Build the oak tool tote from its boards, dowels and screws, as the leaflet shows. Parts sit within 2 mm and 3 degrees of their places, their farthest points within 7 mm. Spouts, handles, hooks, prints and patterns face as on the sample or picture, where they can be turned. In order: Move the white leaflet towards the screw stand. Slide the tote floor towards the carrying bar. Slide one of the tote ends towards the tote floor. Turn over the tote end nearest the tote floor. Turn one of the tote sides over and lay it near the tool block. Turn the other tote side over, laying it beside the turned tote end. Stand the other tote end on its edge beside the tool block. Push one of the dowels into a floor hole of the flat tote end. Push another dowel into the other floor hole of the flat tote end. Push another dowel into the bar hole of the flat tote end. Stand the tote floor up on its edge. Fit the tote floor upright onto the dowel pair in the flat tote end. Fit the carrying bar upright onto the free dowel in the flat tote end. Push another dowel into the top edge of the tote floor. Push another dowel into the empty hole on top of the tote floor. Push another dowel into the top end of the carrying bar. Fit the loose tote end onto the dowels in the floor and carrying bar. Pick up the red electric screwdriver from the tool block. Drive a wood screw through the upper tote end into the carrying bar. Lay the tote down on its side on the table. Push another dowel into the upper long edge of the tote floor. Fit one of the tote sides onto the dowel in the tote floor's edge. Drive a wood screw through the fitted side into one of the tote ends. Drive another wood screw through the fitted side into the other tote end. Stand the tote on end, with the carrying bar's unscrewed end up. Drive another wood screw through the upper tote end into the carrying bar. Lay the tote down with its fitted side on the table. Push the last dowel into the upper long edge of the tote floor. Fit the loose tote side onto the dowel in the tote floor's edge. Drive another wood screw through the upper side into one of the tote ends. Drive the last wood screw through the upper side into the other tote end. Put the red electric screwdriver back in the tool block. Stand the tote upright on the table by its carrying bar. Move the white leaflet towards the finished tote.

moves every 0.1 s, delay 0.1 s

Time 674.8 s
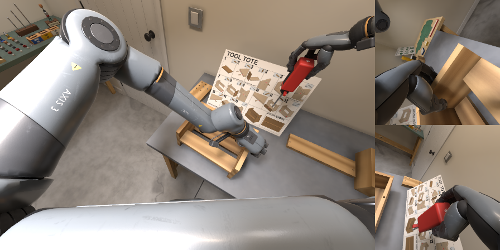C558 R589576347500600500457500590035t507520622i526571624m506572624r486543556e620576253 L558634304524593529421502561040t517481623i526425625m506424625r485425621e457537310 E498558

hold
L497487496
L494474492
L493462491
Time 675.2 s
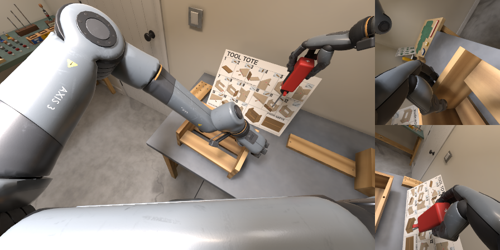C558 R589576347500600500457500590035t507520622i526571624m506572624r486543556e620576253 L557631303524593529421502561040t517481623i526425625m506425625r485425621e457535310 E498558

L493456491
L496452494
L499454498
L500462499
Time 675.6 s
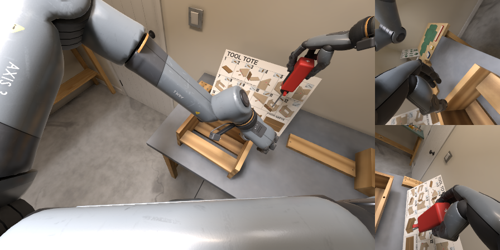C558 R589576347500600500457500590035t507520622i526571624m506572624r486543556e620576253 L555612300524593529421502561040t517482623i526425625m506425625r485425621e453519306 E498558

L500473499
L500485500
hold
hold
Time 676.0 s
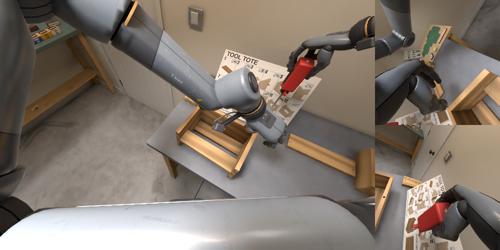C558 R589576347500600500457500590035t507520622i526571624m506572624r486543556e620576253 L555603300524593529421502561040t517482623i526425625m506425625r485425621e452508301 E498558

hold
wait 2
L500499499
L502495502499497497500
L504487508497493494500
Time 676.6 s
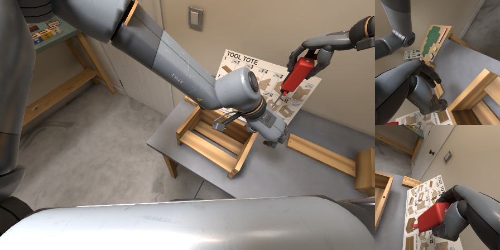C558 R589576347500600500457500590035t507520622i526571624m506572624r486543556e620576253 L555602300524593529421502561040t517482623i526425625m506425625r485425621e452508301 E498558

L505478517496489491500
L504470527495484487500
L500464538493479485500
L490460550491474484500
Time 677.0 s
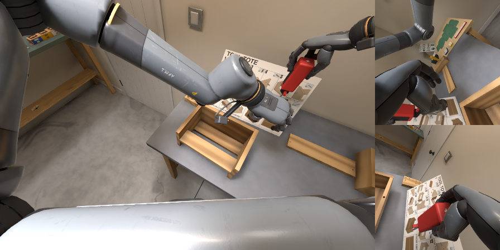C558 R589576347500600500457500590035t507520622i526571624m506572624r486543556e620576253 L558592309533590528412519543040t517482623i526425625m506425625r485425621e444512304 E498558

L476461561490469484500e447532504
L458466570488465485500e442538499
L437476575487463488500e440539491
L419486575487462491500e439537482
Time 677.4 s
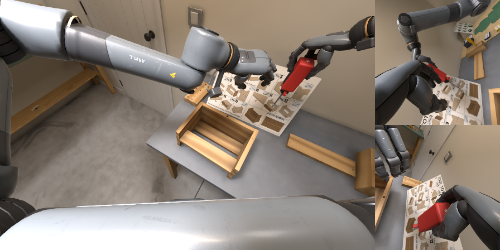C558 R589576347499600500457500590035t507520622i526571624m506572624r486543556e620576253 L546576337538587530409542494040t517482623i526425625m506425625r485425621e422524306 E498558

L404499568485461494500e441535474
L392510557484462498500e444533467
L386519541484464501500e451526462
L386525524484466504500e455518457
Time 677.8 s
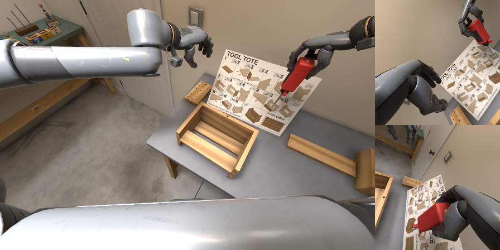C558 R589576347500600500457500590035t507520622i526571624m506572624r486543556e620576253 L504577364527592529431539439040t517482623i526425625m506425625r485425621e397539295 E498558

L391528508483470506500e462511456
L402526496484475507500e472507460
L414523488485478507500e477501462
L429519483487482507500e483500468
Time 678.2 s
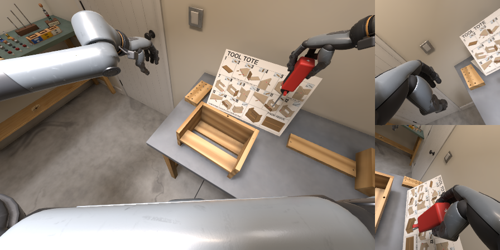C558 R589575347500600500457500590035t507520622i526571624m506572624r486543556e620576254 L460588367510599514462517409040t517482623i526425625m506425625r485425621e381544277 E498558

L445514483490487506500e488496474
L462510485492491505500e493497483
L478505490495495504500
L491502496498498502500
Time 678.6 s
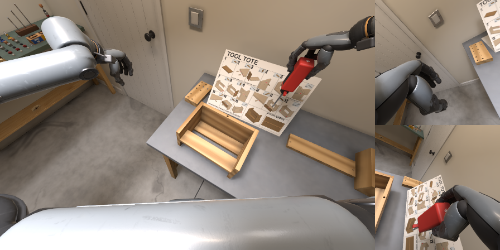C558 R589576347500600500457500590035t507520622i526571624m506572624r486543556e620576254 L438594361501600501478501402040t517482623i526425625m506425625r485425621e375544265 E498558

hold
L501500500
hold
hold
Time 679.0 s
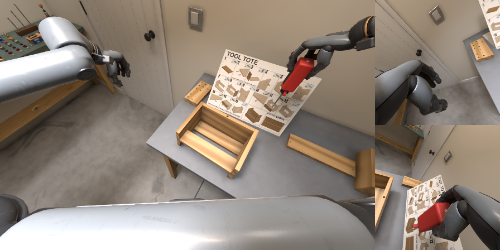C558 R589576347500600500457500590035t507520622i526571624m506572624r486543556e620576253 L437594360500600500479500402040t517482623i526425625m506425625r485425621e375543264 E498558

B500500496
B500500487
B500500474
R502499499 B500500462
L503499500 B500500452
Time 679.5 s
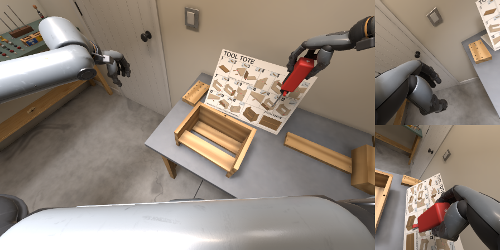C558 R589576347500600500457500590035t507520622i526571624m506572624r486543556e621576253 L437595360500600500479500402040t517482623i526425625m506425625r485425621e375543264 E498558

B500500443
R501499499 B500500436
B500500430
R500498498 L500500499 B500500425
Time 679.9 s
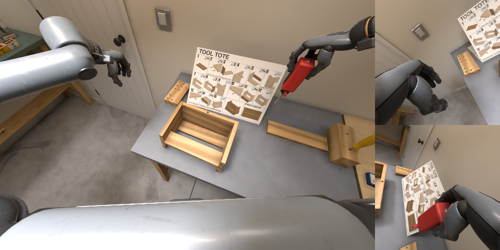C558 R590576347500600500457500590035t507520622i526571624m506572624r486543556e620576253 L437594360500600500479500402040t517482623i526425625m506425625r485425621e375543265 E498558

B500500421
B500500419
B500500419
B500500421
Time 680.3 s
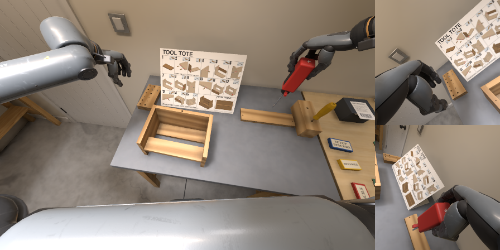C558 R590576347500600500457500590035t507520622i526571624m506572624r486543556e620576253 L437595360500600500479500402040t517482623i526425625m506425625r485425621e375543265 E498558

B500500424
B500500428
B500500435
B500500443
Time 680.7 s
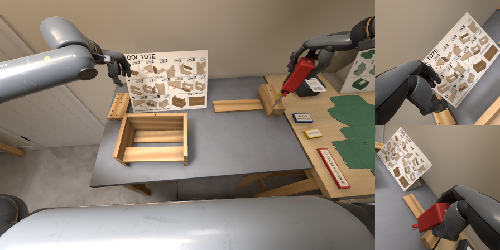C558 R590576347500600500457500590035t507520622i526571624m506572624r486543556e620576253 L437594360500600500479500402040t517482623i526425625m506425625r485425621e375544265 E498558

R499499500 B500500452
B500500463
R498498500 L498500499 B500500473
B500500484
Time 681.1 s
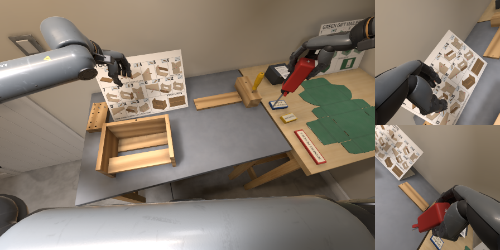C558 R590576347499600500457500590035t507520622i526571624m506572624r486543556e620576253 L437594360500600500479500402040t517482623i526425625m506425625r485425621e375544265 E498558

R497498500 L497500499 B502500494
B512500500
B525500501
B534500500
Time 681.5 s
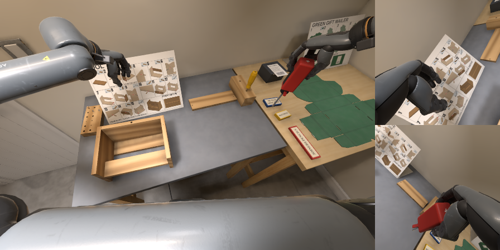C558 R589576347500600500457500590035t507520622i526571624m506572624r486543556e620576255 L437594360500600501479501402040t517482623i526425625m506425625r485425621e375543266 E498558

B531500500
B518500500
hold
hold
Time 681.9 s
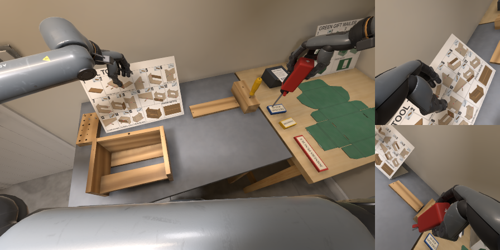C558 R589577346500600499457501590035t507520622i526571624m506572624r486543556e620576249 L437596359500600499479499402040t517482623i526425625m506425625r485425621e375543260 E498558

hold
Rt511541486m500478489
hold
hold
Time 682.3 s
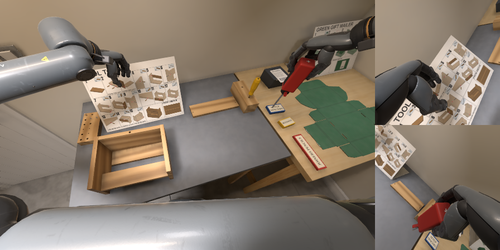C557 R589575347500600501457499590035t507520622i526571624m506572624r486543556e620577256 L437593360500600501479501402040t517482623i526425625m506425625r485425621e375543267 E498558

hold
hold
hold
R500496493
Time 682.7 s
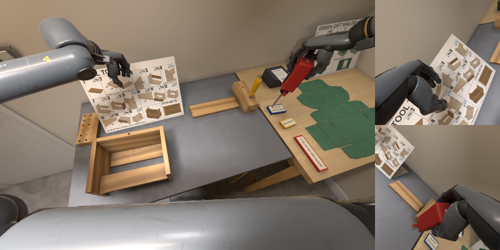C558 R589577347500600499457501590035t508520622i526571624m506571624r486543556e620576251 L437595359500600500479500402040t517482623i526425625m506425625r485425621e375543262 E498558

R500502498e500503500 L500503498e500504500
R499511503e500511501 L500513503e500511500
R499519504e500518501 L500521503e500519500
R500521501e500521500 L499522501e500522500
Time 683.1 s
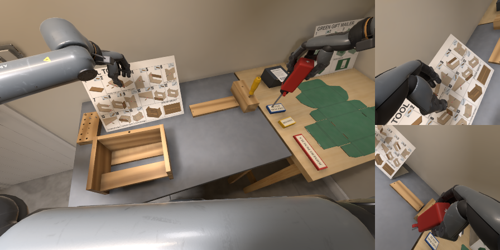C558 R589576347500600500457500590035t508520622i526571624m506571624r486543556e620576254 L437595360500600500479500402040t517482623i526425625m506425625r485425621e375543265 E498558

R500518498e500520500 L499519498e500520500
R500512497e500515501 L500512498e500515500
hold
hold
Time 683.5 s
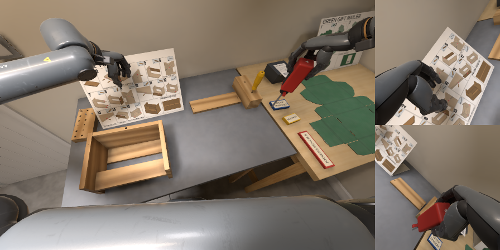C558 R589576347500600500457500590035t508520622i526571624m506571624r486543556e620577253 L437595360500600500479500402040t517482623i526425625m506425625r485425621e375544265 E498558

L499500500
hold
hold
L500500499 E504498
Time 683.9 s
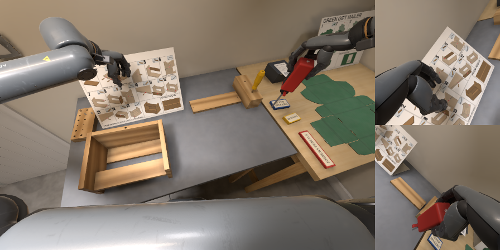C558 R589576347500600500457500590035t508520622i526571624m506571624r486543556e620576253 L437595360500600500479500402040t517482623i526425625m506425625r485425621e375543264 E498558

E523489
E553475
E588459
Rt509541486 E614447
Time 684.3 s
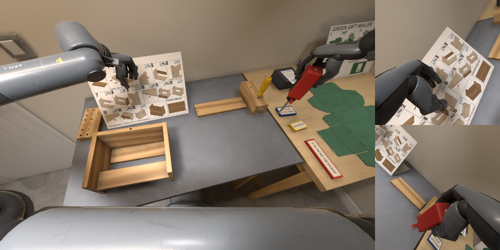C556 R598577339500600500465500594035t508520622i526571624m506571624r486543556e621577243 L447595364500600500471500404040t517482623i526425625m506425625r485425621e378544274 E502556

E626441
E621444
E600454
E565470
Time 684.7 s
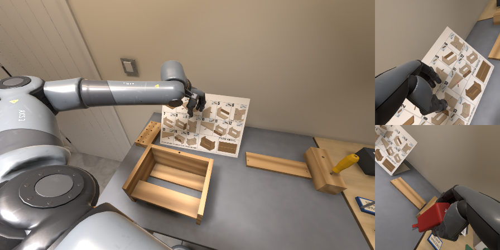C542 R638582275500600500514500599035t507520622i526571624m506571624r486543556e612582180 L517600369500600500429500430040t517482623i526425625m506425625r485425621e413549323 E531542

hold
hold
hold
hold
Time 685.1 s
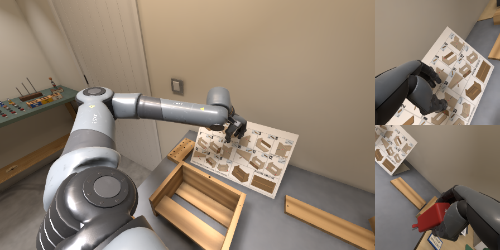C536 R645584243500600500535500594035t507520622i526571624m506571624r486543556e599584155 L548603361500600500415500447040t517482623i526425625m506425625r485425621e436551339 E544536

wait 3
Lt500502501i500497501m500502499
Lt500510502i501488502m500515490r501508497
Lt500521501i502478501m500525475r502524483
Lt500526498i502476498m500526461r502534459
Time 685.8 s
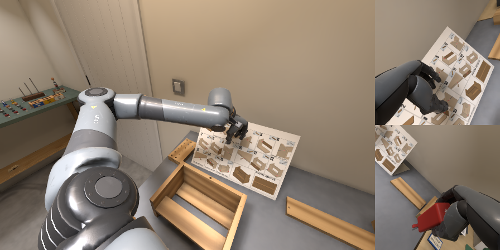C536 R645584242500600500536500593035t507520622i526571624m506571624r486543556e598584155 L548603361500600500415500447046t517488625i527416627m506436618r485431619e436551339 E544536

Lt500520497i501484497m500514464r501523454
Lt500511497i501492498m500505478r500508467
Lr500500488
Lm500501497r500500495
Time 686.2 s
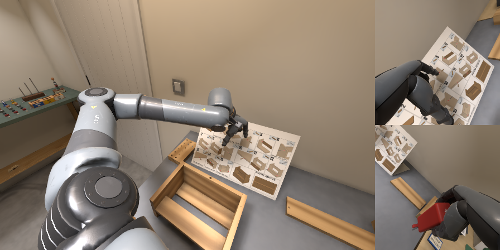C536 R645584242500600500536500593035t507520622i526571624m506571624r486543556e598584155 L548603361500600500415500447070t517512622i529396624m506456577r487460569e436551339 E544536

Lr500500498
L497497502t500490502i499508502
L490490510500502500500t500485501i498514501
L481483519500504499500t500484497i498515499
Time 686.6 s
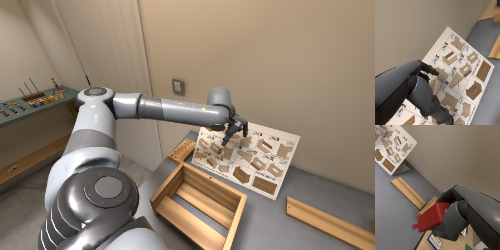C536 R645584242500600500536500593035t507520622i526571624m506571624r486543556e598584155 L547602362500600500415500448063t517507623i528400625m506456575r487460567e436551339 E544536

L473478528500506499500t500488492i499510495
L467479533500507499500t500488486i499510488
L465485536500508499500t500489488i499511486
L464493537501508499500t500489492i499511490
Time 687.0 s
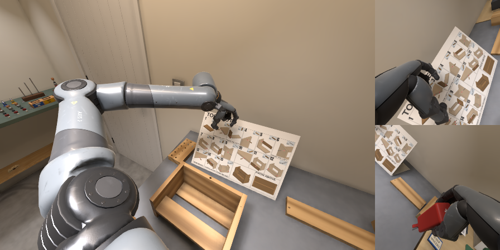C536 R645584242500600500536500593035t507520622i526571624m506571624r486543556e598584155 L536594374501600500410501456034t517488613i527418616m506456575r487460567e429544335 E544536

L464497539501508499500t500490497i499510496
L464500539500507499500t500489499i499509499
L463500538500508499500t500493500
L462501538501508500500t501495498i500506497m500500498r500500498
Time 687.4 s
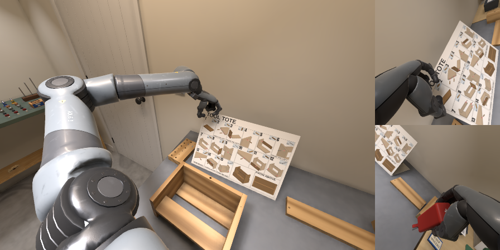C536 R645584242500600500536500593035t507520622i526571624m506571624r486543556e598584155 L521593391503600500406503466015t517475608i526431609m506456575r487460567e425541331 E544536

L463500538501508500500t501505500i500503500m500499500r500500499
L464503538500508500500t500502500i500504500r500500501
L467511535500508499500t500500501i500502501m500500501r500500501
L471522531501507499500t500497500e512513509
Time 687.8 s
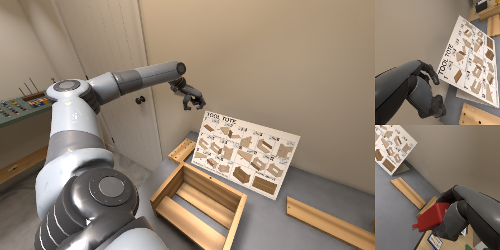C536 R645584242500600500536500593035t507520622i526571624m506571624r486543556e598584155 L506593407504600500403504478013t518475607i526436608m506456575r487460567e426544333 E544536

L480536521501504500500t500496500
L489546511501502501500t500491497i499508496m500500498r500500498
L495552504t500501500i500500501m500500499r500500499
L498552502t500499500i500501500
